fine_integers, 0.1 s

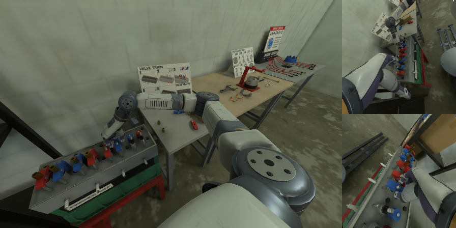R 518 -66 98, 0 0 -100, 15 99 0, 7, tips 15 33 124, 16 64 125, 7 45 62, -10 43 56, -22 42 51. L 410 284 320, 1 0 -100, -34 94 0, 96, tips 15 12 123, 21 -106 124, 4 -106 125, -13 -107 122, -28 -104 102. Base. Head -40 40. Camera 115 -55 547, 59 -49 -65, -64 -77 0
51785,-6625,9832,2406,31276,-48,689,1508,3273,12407,1581,6396,12517,666,4529,6230,-1011,4345,5621,-2190,4185,5104,40983,28443,32007,-5475,30877,-54,9600,1504,1198,12309,2109,-10567,12423,398,-10620,12530,-1253,-10691,12154,-2814,-10437,10222,0,0,0,-6954,7011

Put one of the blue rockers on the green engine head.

51787,-6624,9532,2411,31262,-37,0,1797,5165,11710,1855,4686,11914,666,4532,6222,-1041,4283,5594,-2145,4157,5134,40941,28468,32008,-5475,30875,-58,9600,1500,1196,12309,2112,-10564,12424,397,-10618,12530,-1256,-10691,12154,-2816,-10435,10223,-5,-21,1,-6952,7011
